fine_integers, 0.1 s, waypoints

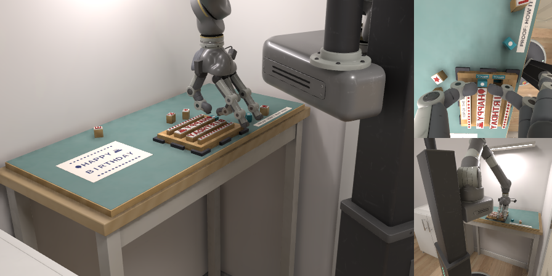R 481 110 916, -2 -1 -100, -89 -45 2, 18, tips 0 -22 158, 30 117 163, 0 19 160, -30 116 163. Base. Camera -675 661 1387, 84 -38 -39, -42 -91 -1
48124,10995,91551,26556,-16385,-188,1836,0,-2249,15820,3034,11745,16301,0,1917,15977,-3034,11639,16345,0,0,0

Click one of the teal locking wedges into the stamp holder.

48132,10923,91495,26487,-16347,-283,1118,0,-1844,15718,3034,12512,15682,0,1546,15992,-3034,12490,15642,1,1,0
